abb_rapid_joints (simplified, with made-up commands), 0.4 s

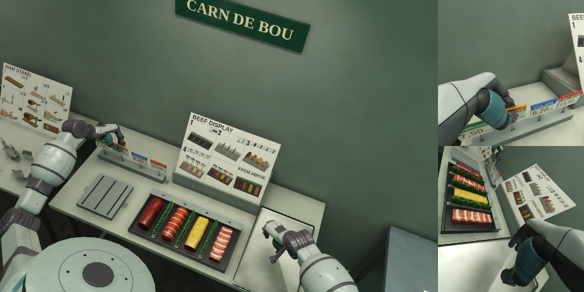R joints 110 69 -109 113 75 -38 -2, 664 -303 155, 13 -12 -98, 67 74 0, 58, tips 21 19 153, 30 98 155, 6 97 155. L joints 48 47 -8 75 72 -65 3, 801 515 139, 7 -45 -89, -100 -5 -6, 0, tips 21 -45 153, 30 -65 155, 5 -66 154. Torso joints 523. Base. Camera -109 -258 1492, 63 20 -75, 41 -90 11
T_ROB_R: MoveAbsJ [109.7,69.2,-108.7,112.7,75.4,-37.7,-1.8], v10, fine, tool0;
T_ROB_R: g_MoveTo 58.4;
T_ROB_R: Set_thumb [21.2,18.8,153.3];
T_ROB_R: Set_index [30.4,97.6,155.1];
T_ROB_R: Set_middle [6.1,97.5,154.7];
T_ROB_L: MoveAbsJ [47.7,46.8,-7.7,74.7,71.7,-65.1,2.7], v10, fine, tool0;
T_ROB_L: g_MoveTo 0.0;
T_ROB_L: Set_thumb [21.1,-45.3,152.9];
T_ROB_L: Set_index [29.5,-64.5,154.9];
T_ROB_L: Set_middle [5.3,-66.2,154.0];
Set_torso [523.4];
Set_base [0.0,0.0,0.0];

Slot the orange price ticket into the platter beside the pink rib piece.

T_ROB_R: MoveAbsJ [109.6,69.2,-108.7,112.6,75.5,-37.6,-1.9], v10, fine, tool0;
T_ROB_R: g_MoveTo 58.3;
T_ROB_R: Set_thumb [20.9,18.4,153.3];
T_ROB_R: Set_middle [6.1,97.6,154.7];
T_ROB_L: MoveAbsJ [44.0,49.2,-6.0,83.3,71.3,-66.4,9.0], v150, fine, tool0;
T_ROB_L: Set_thumb [22.3,-56.6,149.4];
T_ROB_L: Set_index [29.1,-56.8,152.0];
T_ROB_L: Set_middle [6.5,-62.3,152.2];
Set_base [0.0,-0.1,0.0];
